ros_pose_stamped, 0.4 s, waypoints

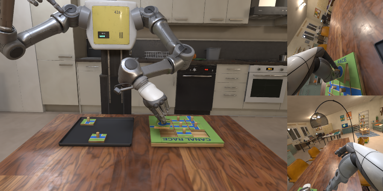R 594 -150 493, 22 75 -62, 98 -18 13, 104, tips 9 -10 133, 25 112 135, 7 113 135, -11 113 131. L 656 245 80, -17 44 -88, -89 -46 -6, 0, tips 17 -38 134, 17 -61 136, 7 -49 68, -11 -46 60. Camera 1333 140 351, -97 5 -25, 5 100 1
right_pose: {position: {x: 0.5937, y: -0.1503, z: 0.4926}, orientation: {x: -0.675, y: -0.596, z: -0.368, w: 0.232}}
right_gripper: {position: 0.1037}
right_thumb: {thumb_x: 0.0088, thumb_y: -0.0099, thumb_z: 0.1331}
right_index: {index_x: 0.0249, index_y: 0.1122, index_z: 0.1349}
right_middle: {middle_x: 0.0065, middle_y: 0.1127, middle_z: 0.1353}
right_ring: {ring_x: -0.0114, ring_y: 0.1131, ring_z: 0.1314}
left_pose: {position: {x: 0.6562, y: 0.2454, z: 0.0799}, orientation: {x: -0.833, y: 0.498, z: 0.191, w: 0.150}}
left_gripper: {position: 0.0003}
left_thumb: {thumb_x: 0.0165, thumb_y: -0.0383, thumb_z: 0.1343}
left_index: {index_x: 0.0172, index_y: -0.0611, index_z: 0.1357}
left_middle: {middle_x: 0.0074, middle_y: -0.0486, middle_z: 0.0675}
left_ring: {ring_x: -0.0106, ring_y: -0.0460, ring_z: 0.0604}

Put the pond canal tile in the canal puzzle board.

right_pose: {position: {x: 0.5937, y: -0.1503, z: 0.4928}, orientation: {x: -0.674, y: -0.597, z: -0.368, w: 0.232}}
left_pose: {position: {x: 0.6619, y: 0.2665, z: 0.0587}, orientation: {x: -0.883, y: 0.401, z: 0.210, w: 0.129}}
left_gripper: {position: 0.0002}
left_thumb: {thumb_x: 0.0174, thumb_y: -0.0507, thumb_z: 0.1305}
left_index: {index_x: 0.0191, index_y: -0.0499, index_z: 0.1317}
left_middle: {middle_x: 0.0073, middle_y: -0.0485, middle_z: 0.0673}
left_ring: {ring_x: -0.0106, ring_y: -0.0460, ring_z: 0.0603}
